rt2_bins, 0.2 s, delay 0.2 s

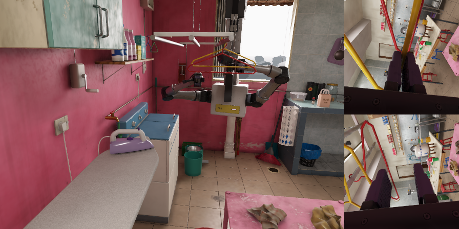R 562 -152 486, 97 24 0, 0 0 -100, 37. L 579 135 592, 97 24 0, 0 0 -100, 6. Base. Camera 2154 280 683, -90 -35 -26, -36 93 1

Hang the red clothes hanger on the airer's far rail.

0 128 128 128 128 128 128 153 129 125 120 128 128 128 255 128 128 128
